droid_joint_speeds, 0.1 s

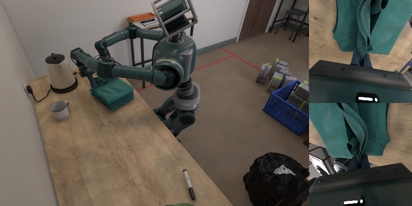R joints 92 10 -87 79 116 -85 14, 414 66 981, -35 29 -89, 73 -51 -45, 7. L joints 105 20 -112 64 117 -107 -83, 498 178 986, -39 19 -90, -74 51 43, 8. Torso joints 362. Base. Camera -36 1129 1767, 12 -73 -67, -99 -16 0

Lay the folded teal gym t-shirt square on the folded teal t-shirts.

[-0.05, 0.04, 0.00, 0.01, -0.01, 0.03, -0.05, 0.94, -0.05, -0.08, -0.01, -0.12, -0.01, -0.03, -0.03, 0.96, -0.001, 0.000, 0.000, 0.00]
